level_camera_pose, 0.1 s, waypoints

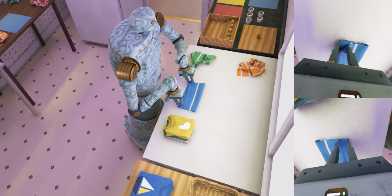R 61 1447 1054, 28 95 -11, -89 30 35, 26. L 154 1446 1251, 28 95 -12, 89 -31 -34, 26. Base. Camera 2279, -9 79 61, 99 11 0
R515862514528595489411530535026 L539861563528595488589469466026 B500500500

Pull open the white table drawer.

R512860515527596489411529535026 L534860565527596489589470466026
